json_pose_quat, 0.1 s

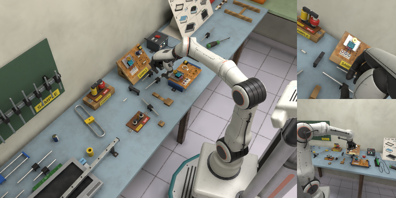R 499 -332 114, 1 6 -100, 92 -40 -1, 10, tips 24 45 155, 25 90 157, 9 62 105, -14 58 93, -30 55 85. Base. Camera 248 737 1257, 18 -60 -78, -96 -29 1
{"arm": {"position": [0.499, -0.332, 0.114], "rotation": [0.023, -0.836, -0.548, -0.023], "gripper": 0.010, "thumb": [0.024, 0.045, 0.155], "index": [0.025, 0.090, 0.157], "middle": [0.009, 0.062, 0.105], "ring": [-0.014, 0.058, 0.093], "little": [-0.030, 0.055, 0.085]}, "base": [0.000, 0.000, 0.000]}

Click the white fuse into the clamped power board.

{"arm": {"position": [0.540, -0.297, 0.113], "rotation": [0.014, -0.838, -0.545, -0.019], "thumb": [0.025, 0.045, 0.155], "index": [0.025, 0.090, 0.156]}}
